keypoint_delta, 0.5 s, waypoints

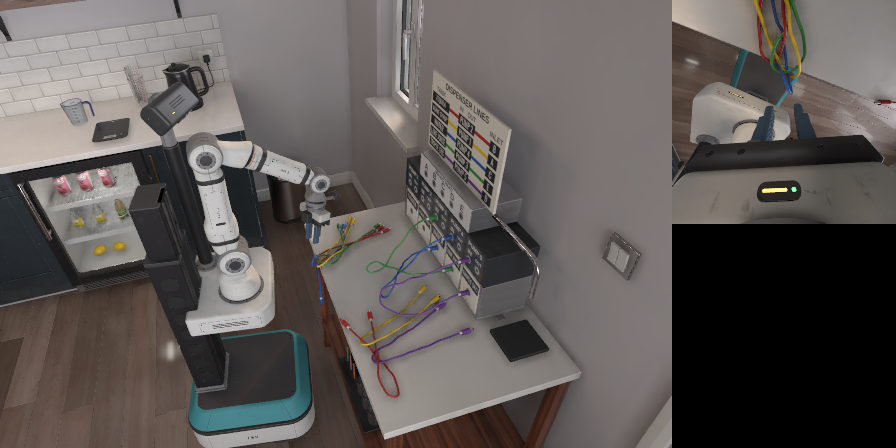R -145 1075 1267, -16 98 -15, 67 0 -74, 28. Base. Camera 1997, -4 63 78, 100 6 0

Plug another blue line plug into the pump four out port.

R493595484504501486520501505 B500500500
